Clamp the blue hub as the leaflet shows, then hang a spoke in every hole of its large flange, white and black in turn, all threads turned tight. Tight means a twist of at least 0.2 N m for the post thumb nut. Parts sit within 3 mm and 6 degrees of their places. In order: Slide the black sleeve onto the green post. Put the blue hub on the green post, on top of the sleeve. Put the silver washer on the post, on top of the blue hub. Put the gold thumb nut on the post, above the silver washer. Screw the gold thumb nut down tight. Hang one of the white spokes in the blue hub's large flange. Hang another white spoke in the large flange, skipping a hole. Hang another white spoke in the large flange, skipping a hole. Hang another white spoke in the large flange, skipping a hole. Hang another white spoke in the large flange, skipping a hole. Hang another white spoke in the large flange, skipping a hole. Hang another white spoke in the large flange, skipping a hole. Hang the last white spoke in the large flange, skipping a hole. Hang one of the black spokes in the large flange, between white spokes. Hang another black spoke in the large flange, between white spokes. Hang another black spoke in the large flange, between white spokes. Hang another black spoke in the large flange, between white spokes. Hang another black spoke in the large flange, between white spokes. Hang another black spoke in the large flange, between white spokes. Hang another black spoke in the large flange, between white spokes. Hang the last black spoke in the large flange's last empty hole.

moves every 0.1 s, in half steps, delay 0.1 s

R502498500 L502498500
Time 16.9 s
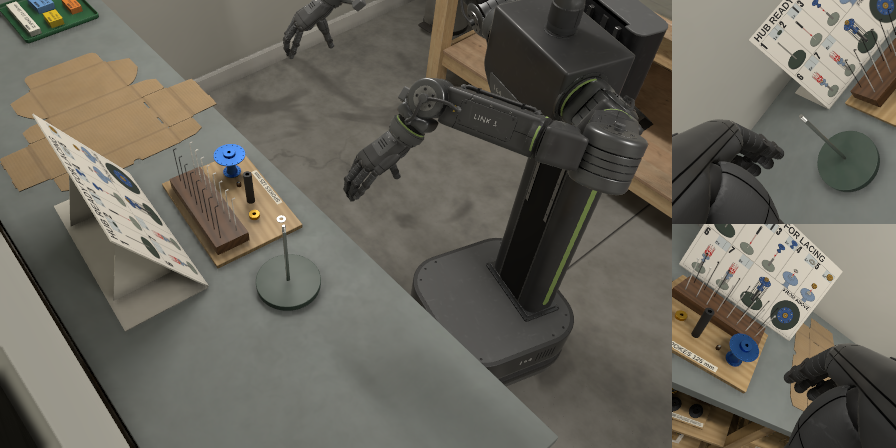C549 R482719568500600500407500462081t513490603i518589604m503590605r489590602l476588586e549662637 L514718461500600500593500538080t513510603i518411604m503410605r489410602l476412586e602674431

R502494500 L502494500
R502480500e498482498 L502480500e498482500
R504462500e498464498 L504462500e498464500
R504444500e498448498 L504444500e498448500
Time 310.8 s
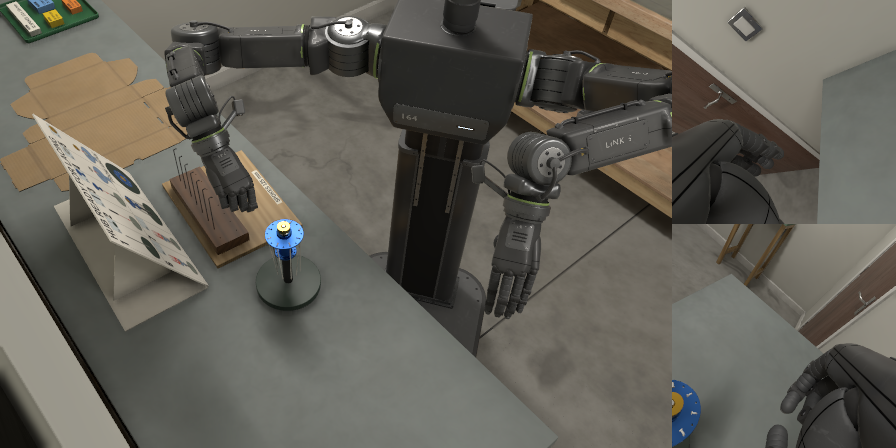C549 R456715443501600501561500421005t515527590i515552592m505536562r492534555l482533550e427692529 L558703393500600500529500596080t513510603i518411604m503410605r489410602l476412586e636656443

R506496498498494502500e502494490
Re500498494
R502498502
hold
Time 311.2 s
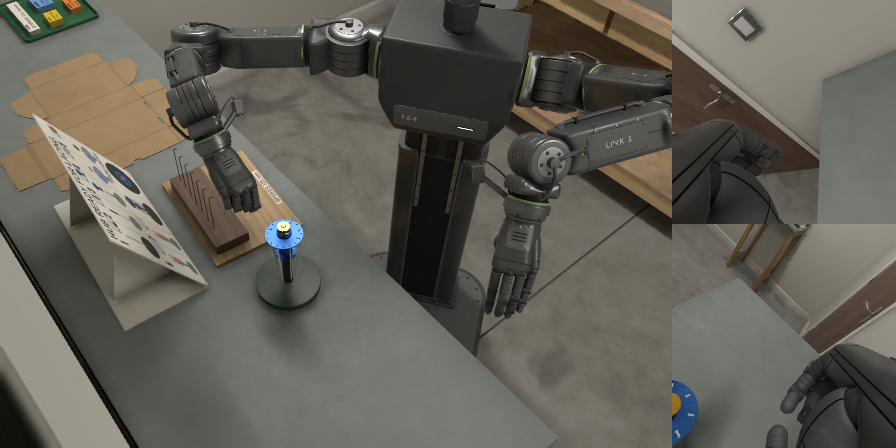C549 R456714442500600500564500423005t515527590i515552592m505536562r492534555l482533550e427692529 L558703393500600500529500596080t513510603i518411604m503410605r489410602l476412586e636657443

hold
B500500499
B500500490
B500500474
B501499457
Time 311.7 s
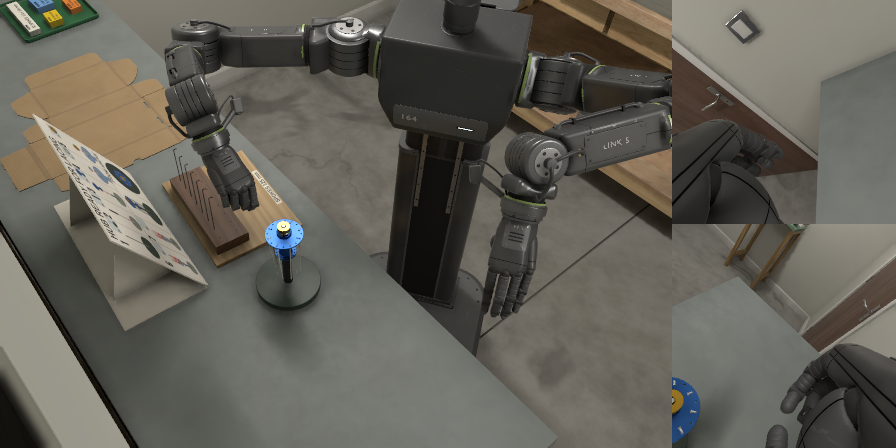C549 R453714446500600500561500421005t515527590i515552592m505536562r492534555l482533550e426692533 L553703392500600500532500595080t513510603i518411604m503410605r489410602l476412586e633657440

B501499444
B501499436
B501498433
B501498436
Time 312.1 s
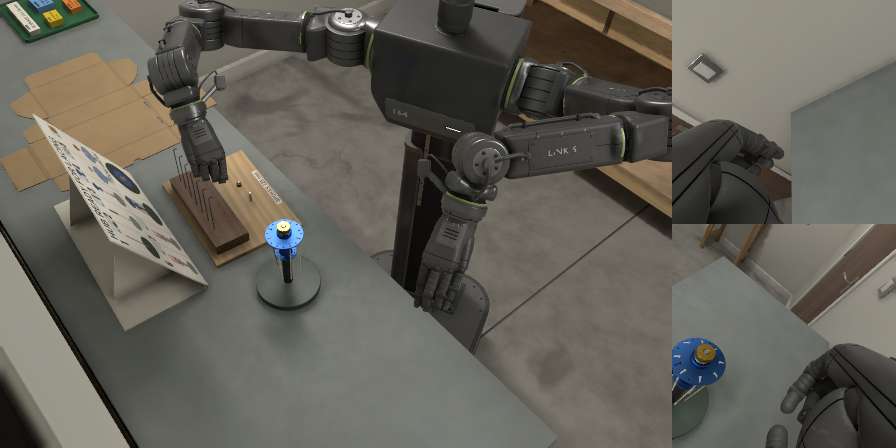C549 R438714466500600500545500411005t515527590i515552592m505536562r492534555l482533550e428692557 L526703396500600500549500587080t513510603i518411604m503410605r489410602l476412586e613657428

B501499443
B501500455
B500500472
B500499489
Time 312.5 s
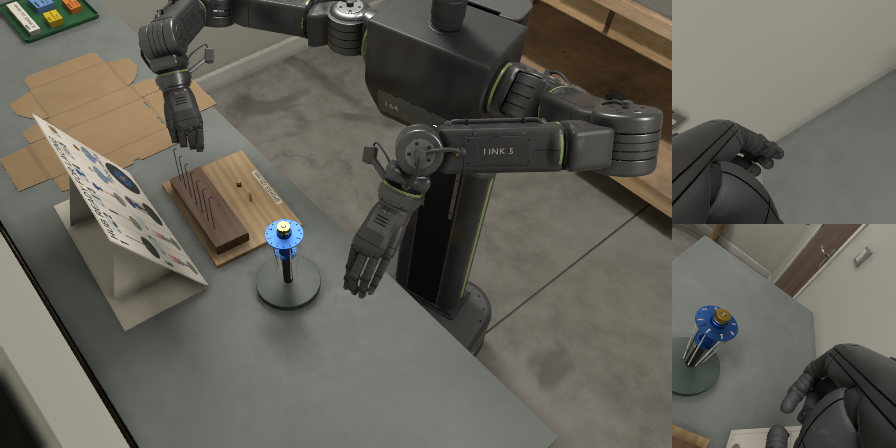C549 R429714484501600500533499406005t515527590i515552592m505536562r492534555l482533550e432692575 L507702402500600500560500580080t513510603i518411604m503410605r489410602l476412586e598657422

hold
hold
hold
hold
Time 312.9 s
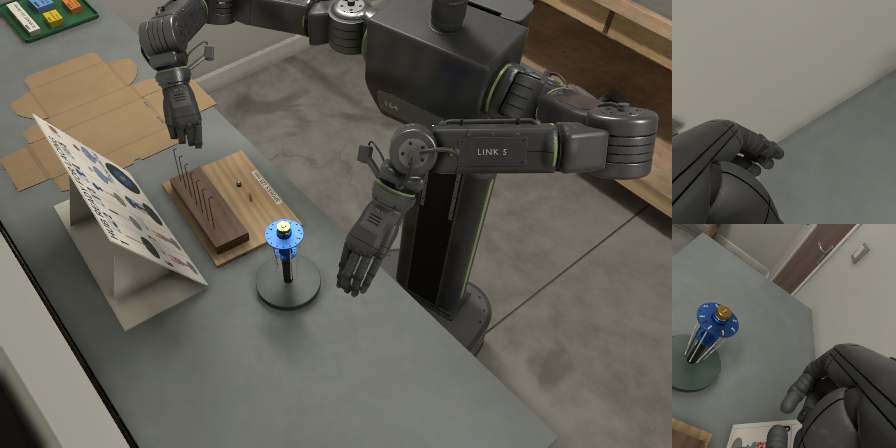C549 R429714484500600500532500405005t515527590i515552592m505536562r492534555l482533550e432692575 L507703402500600500560500580080t513510603i518411604m503410605r489410602l476412586e597657422

R502502502
R504514502
R504532500
R504546500
R504554500
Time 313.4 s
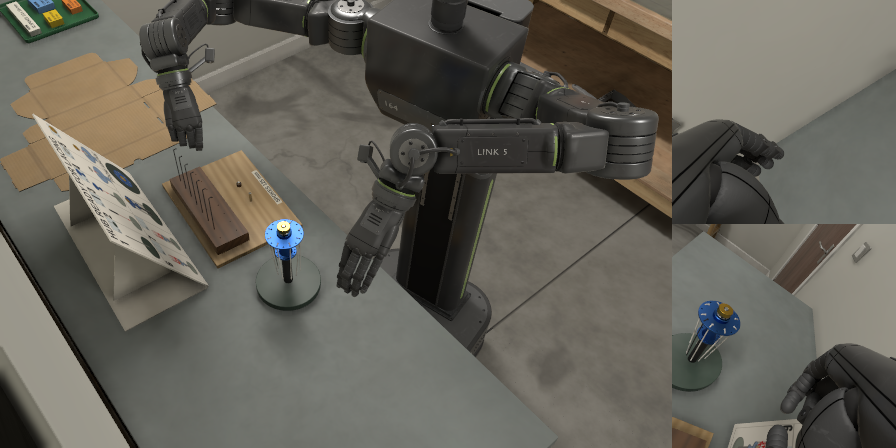C549 R429717484500600500532500405005t515527590i515552592m505536562r492534555l482533550e432692576 L507702402500600500560500580080t513510603i518411604m503410605r489410602l476412586e598657422

R504558500
R504560500
R504560500
R504560500
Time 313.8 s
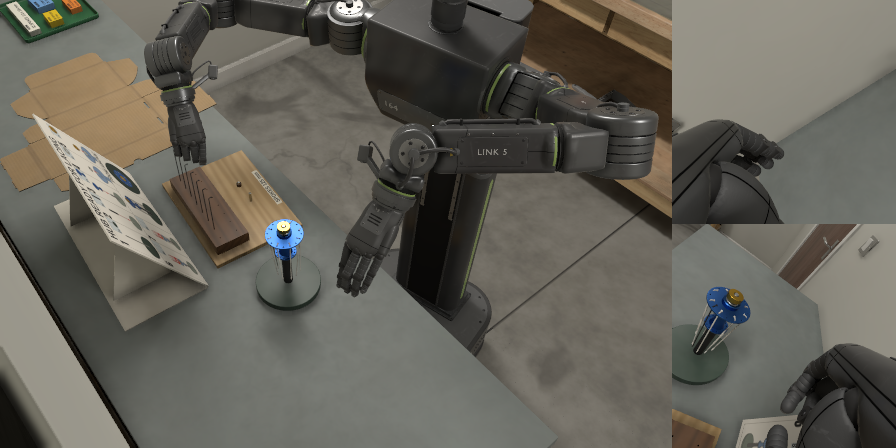C549 R429728484501600500533500405005t515527590i515552592m505536562r492534555l482533550e432695577 L507703402500600500560500580080t513510603i518411604m503410605r489410602l476412586e598657422

R504560500
R504560500
R504560500
R504558500
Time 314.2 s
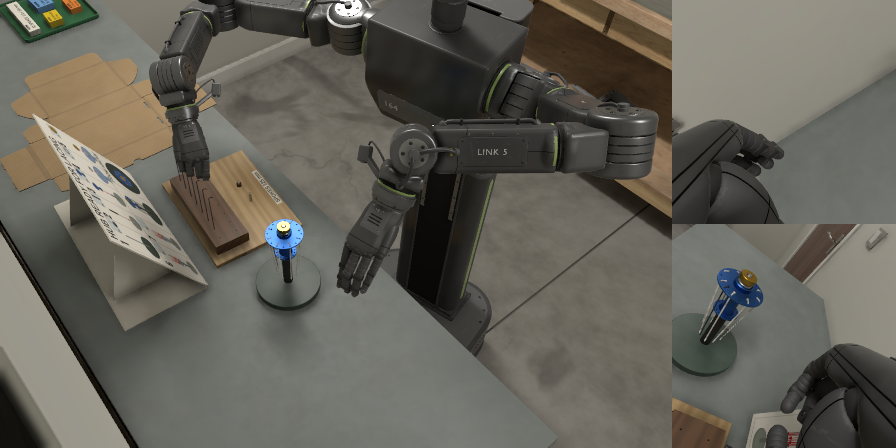C549 R429737483501600500533500405005t515527590i515552592m505536562r492534555l482533550e432697578 L507703402500600500560500580080t513510603i518411604m503410605r489410602l476412586e598657422

R504554500
R504548502
R504532502
hold
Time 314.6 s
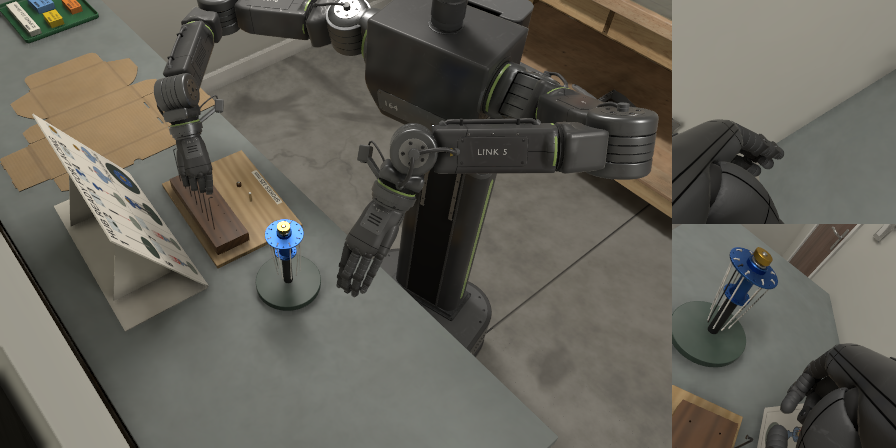C549 R430747483501600500533500405005t515527590i515552592m505536562r492534555l482533550e433699578 L507703402500600500560500580080t513510603i518411604m503410605r489410602l476412586e598657422

hold
R502500500
hold
hold
R502510502
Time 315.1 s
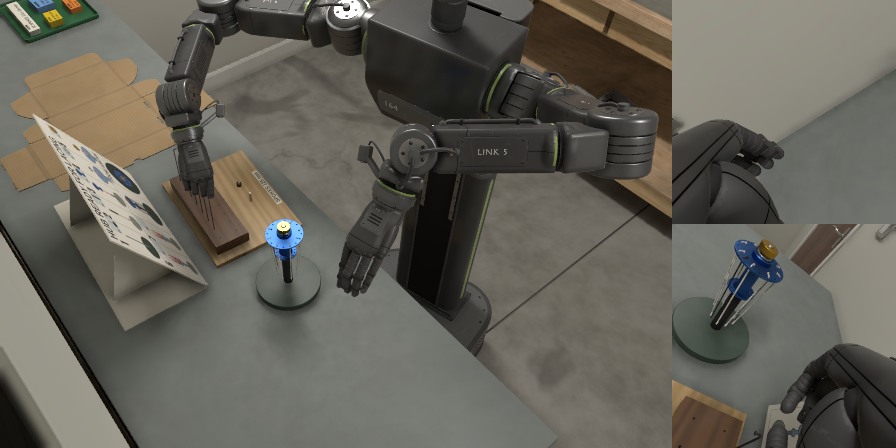C549 R430749483500600500533500405005t515527590i515552592m505536562r492534555l482533550e433700577 L507703402500600500560500580080t513510603i518411604m503410605r489410602l476412586e598657422

R502520502
R500528502
R500528502
R500524502
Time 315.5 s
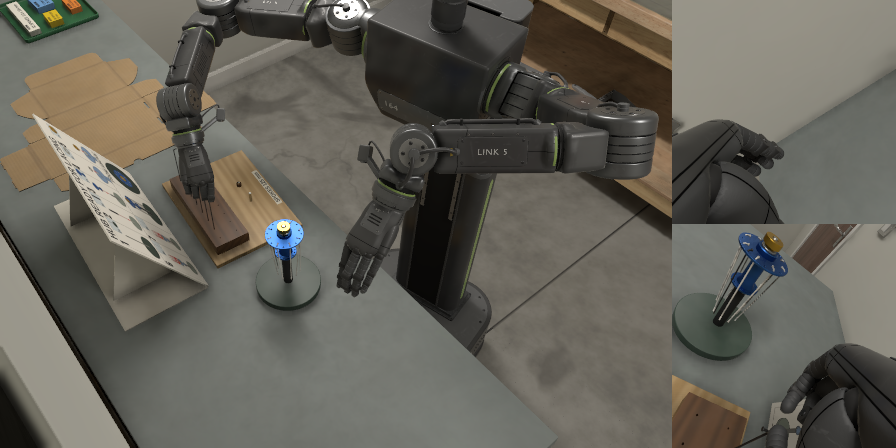C549 R430753483501600500533500405005t515527590i515552592m505536562r492534555l482533550e433701577 L507703402500600500560500580080t513510603i518411604m503410605r489410602l476412586e598657422

R502518502
R502510500
hold
hold
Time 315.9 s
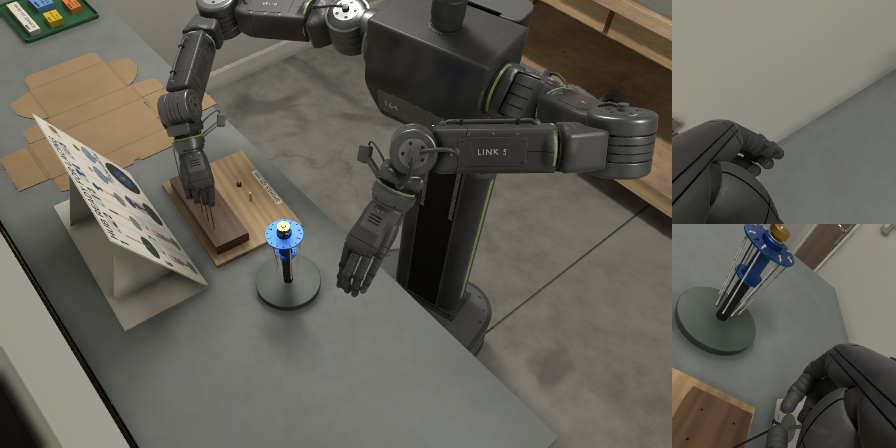C549 R429755483501600500532500405005t515527590i515552592m505536562r492534555l482533550e433701577 L507703402500600500560500580080t513510603i518411604m503410605r489410602l476412586e598657422

hold
Rt500504500i501494499
hold
Ri501495500
Rt499503500i500495500
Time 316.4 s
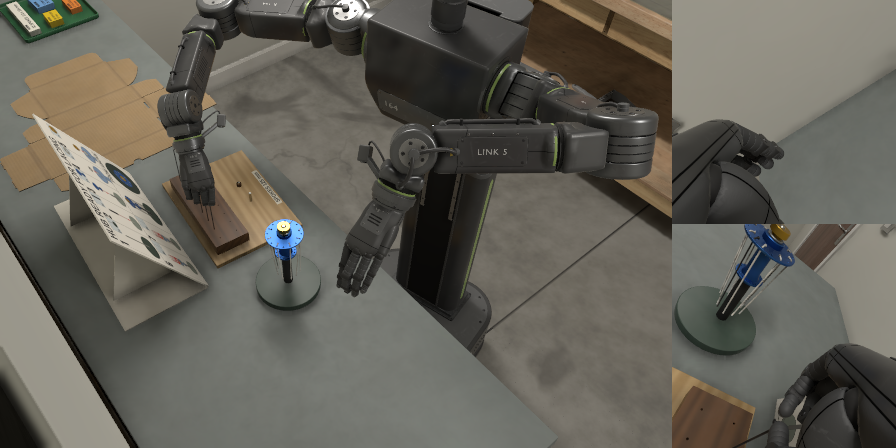C549 R429755483500600500532500405000t515530590i516547591m505536562r492534555l482533550e433701577 L507703402500600500560500580080t513510603i518411604m503410605r489410602l476412586e598657422

Ri500496500
Rt500503500i500496499
Rt500504500i500498500
Rt500504500
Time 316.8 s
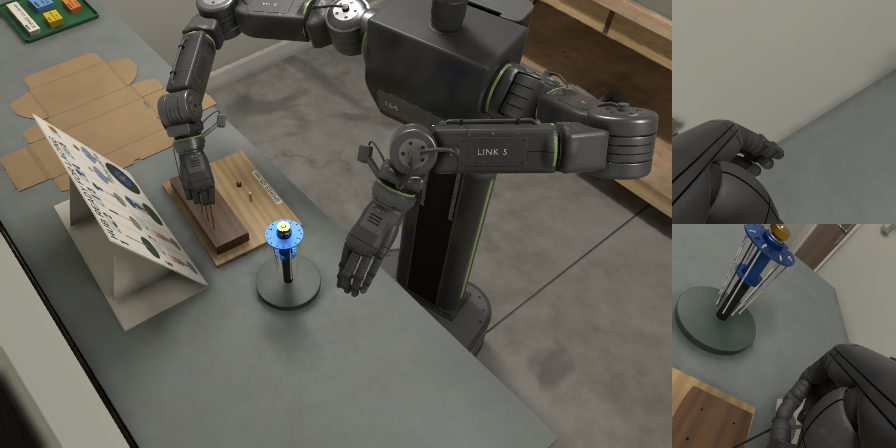C549 R429755483500600500532500405000t514532590i516543592m505536562r492534555l482533550e433701577 L507703402500600500560500580080t513510603i518411604m503410605r489410602l476412586e598657422

R502494502t500500499
R502486500t501502498i501496497m500500499r500500499
R500478500t501505496i501493495m500500497r500500497l500500498
R502470500t502508495i502492494
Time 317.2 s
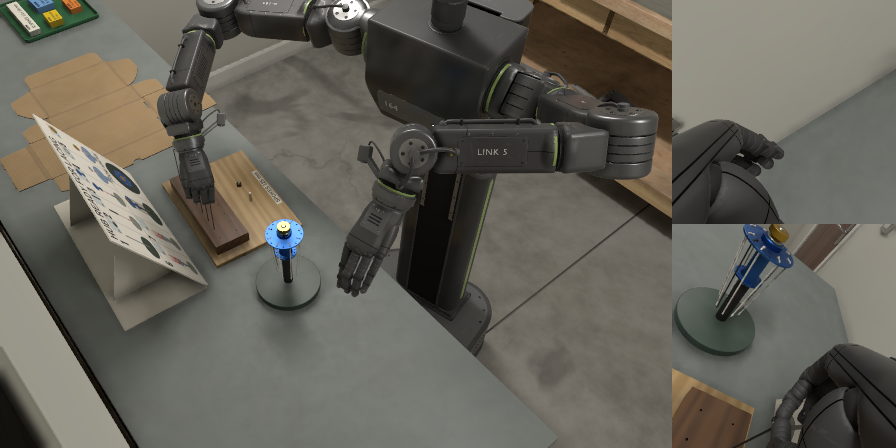C549 R429754483500600500533500405000t514533590i516543592m505536561r492534554l482533549e433701577 L507703402500600500560500580080t513510603i518411604m503410605r489410602l476412586e598657422

R502472500i502492495m500500497l501500498
Rm500500497r500500498l501501498
Rt501508496r500500498
Rm500500497r500500498l500500498
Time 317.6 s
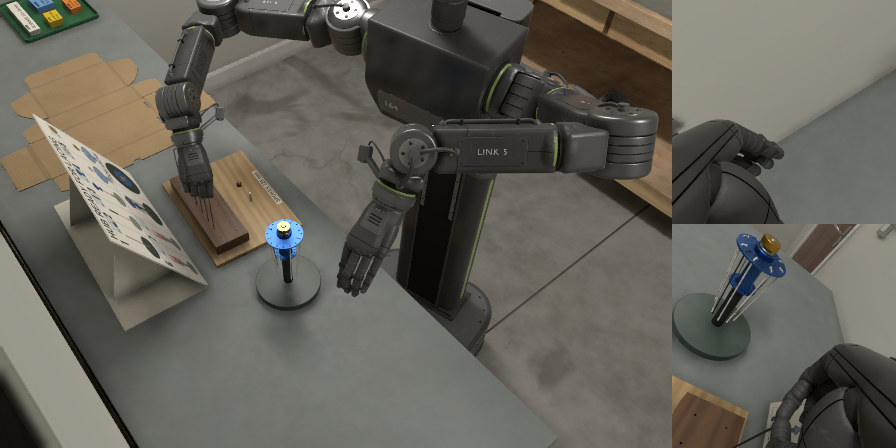C549 R429750483500600500533500405000t515533590i516543592m505537558r492534552l483533547e433700577 L507703402500600500560500580080t513510603i518411604m503410605r489410602l476412586e598657422

hold
Rm500500498r500500498l500500498
R502496502m500500498r500500498
R502482502
R502462500m500501498r499501498l500501499
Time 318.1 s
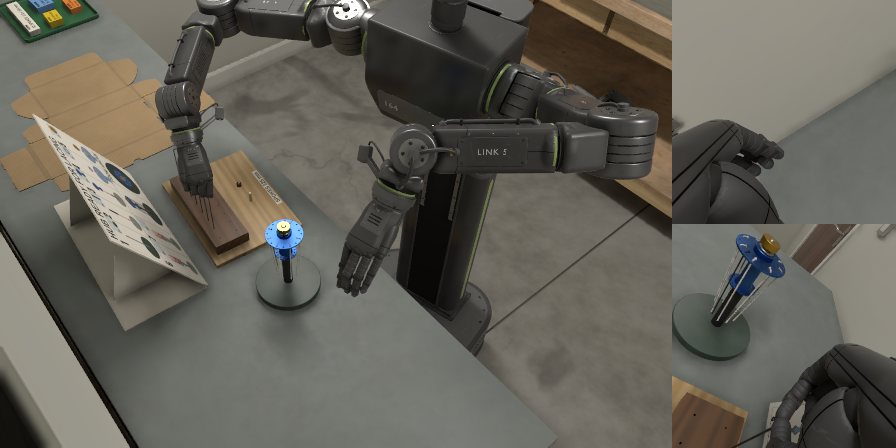C549 R429750483500600500532500405000t514533590i516543592m505537554r492534549l482534544e433700577 L507703402500600500560500580080t513510603i518411604m503410605r489410602l476412586e598657422

R502442500
R502426500e496478496
R502406502
R504388500
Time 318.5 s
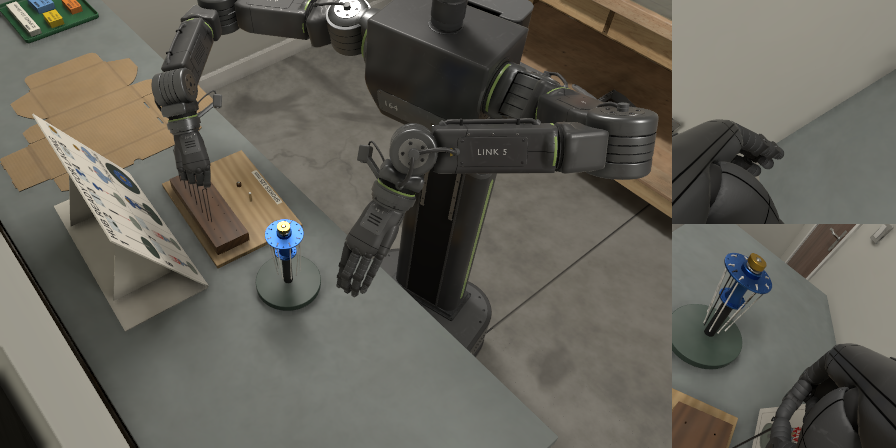C549 R429741483500600500532500405000t514533590i516543592m505538553r491535548l482535543e433698578 L507703402500600500560500580080t513510603i518411604m503410605r489410602l476412586e598657422

R516378491500504500500
R531382479500510500500
R555402458500522500500
R576424441500532500500
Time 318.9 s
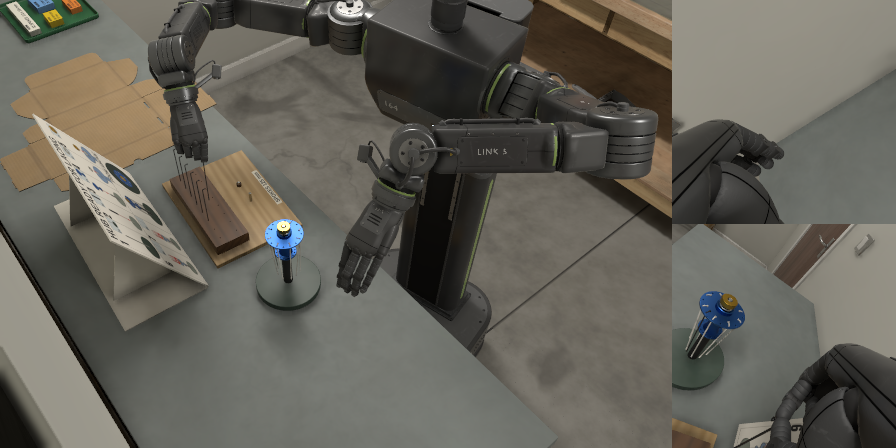C549 R432721481500600500529500404000t514533590i516543592m505538553r491535547l482535543e432694575 L507702402500600500560500580080t513510603i518411604m503410605r489410602l476412586e598657422

R593442429500538500500
R601450425500540500500e485472413
R607456428498542500500e491456406
R608460434498542498500e499436406
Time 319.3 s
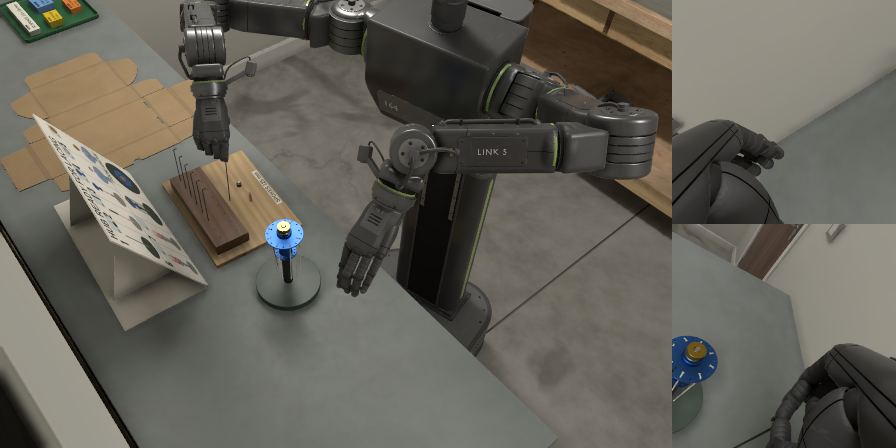C549 R447711469500600501508501400000t514533590i516543592m505538553r491535547l482535543e429690564 L507702402500600500560500580080t513510603i518411604m503410605r489410602l476412586e597657422

R602476443498538498500e507428414
R590494455498532500500e513430426
R559518472498522500500e510460450
R530530487e505488474
